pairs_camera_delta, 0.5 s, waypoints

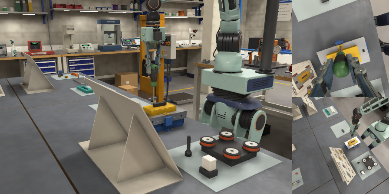R 33 -130 1191, 1 96 27, 88 -14 46, 31. Base. Camera 442, 0 -97 -26

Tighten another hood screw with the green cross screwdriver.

position x=+1 y=+1 z=+0 rotation rx=-0.2 ry=+30.5 rz=+8.5 grip=-31 | base forward=+0 left=+0 turn_left=+0.0
